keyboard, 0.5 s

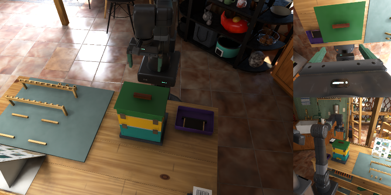R -15 609 671, 0 100 0, -98 0 22, 110. Base. Camera 1893, -1 77 64, 100 1 0

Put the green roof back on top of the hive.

esc
